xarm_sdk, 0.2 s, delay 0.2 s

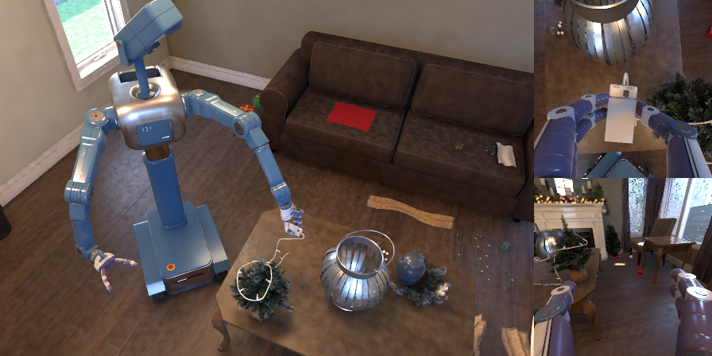R 570 -297 805, 81 56 -16, 57 -82 3, 126, tips 0 -75 146, 12 74 147, -12 74 147. L 662 490 886, 26 24 -94, 63 -78 -2, 31, tips 0 23 145, 12 -25 146, -12 -27 146. Camera 1674 -82 2342, -66 28 -70, 37 93 2
right.set_servo_cartesian([569.9, -296.7, 805.3, 169.6, -80.8, 45.2])
right.set_gripper_position(850)
right.move_thumb(0.0, -74.9, 145.6)
right.move_index(11.5, 73.6, 146.7)
right.move_middle(-11.5, 73.6, 146.7)
left.set_servo_cartesian([661.9, 490.2, 885.8, -178.7, -20.6, 38.5])
left.set_gripper_position(210)
left.move_thumb(0.0, 22.7, 145.3)
left.move_index(11.5, -24.7, 145.9)
left.move_middle(-11.5, -26.5, 145.6)

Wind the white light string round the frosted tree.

right.set_servo_cartesian([569.9, -297.0, 805.2, 169.2, -80.8, 45.6])
left.set_servo_cartesian([660.1, 491.9, 885.4, -179.1, -20.0, 39.4])
left.set_gripper_position(109)
left.move_thumb(0.0, 3.0, 137.9)
left.move_index(11.5, -2.3, 137.3)
left.move_middle(-11.5, -16.5, 142.8)
